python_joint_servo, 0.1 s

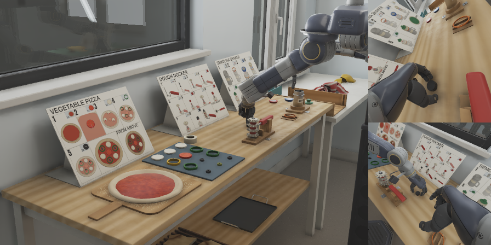R joints 92 69 -92 106 94 -60 -7, 411 -280 198, -13 32 -94, 93 37 0, 44, tips 15 6 124, 15 88 126, 6 43 74, -10 40 66, -21 39 59. L joints -3 54 -80 51 58 -38 -4, 522 -143 16, 0 0 -100, -52 86 0, 44, tips 15 -18 125, 24 -76 125, 6 -77 125, -10 -40 66, -21 -39 60. Torso joints 707. Base. Camera -492 1786 713, 56 -77 -31, -81 -59 0
right.servo_j([1.607, 1.207, -1.607, 1.856, 1.635, -1.040, -0.124])
right.gripper.move(0.044)
right.move_thumb(0.015, 0.006, 0.124)
right.move_index(0.015, 0.088, 0.126)
right.move_middle(0.006, 0.043, 0.074)
right.move_ring(-0.010, 0.040, 0.066)
right.move_little(-0.021, 0.039, 0.059)
left.servo_j([-0.061, 0.950, -1.397, 0.892, 1.020, -0.666, -0.076])
left.gripper.move(0.044)
left.move_thumb(0.015, -0.018, 0.125)
left.move_index(0.024, -0.076, 0.125)
left.move_middle(0.006, -0.077, 0.125)
left.move_ring(-0.010, -0.040, 0.066)
left.move_little(-0.021, -0.039, 0.060)
torso.move(0.707)
base.move(0.000, 0.000, 0.000)

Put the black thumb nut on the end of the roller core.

right.gripper.move(0.045)
right.move_index(0.015, 0.088, 0.125)
right.move_ring(-0.010, 0.041, 0.066)
left.servo_j([-0.060, 0.950, -1.397, 0.895, 1.017, -0.666, -0.074])
left.gripper.move(0.040)
left.move_thumb(0.015, -0.022, 0.125)
left.move_index(0.024, -0.072, 0.125)
left.move_middle(0.006, -0.073, 0.125)
left.move_ring(-0.010, -0.041, 0.066)
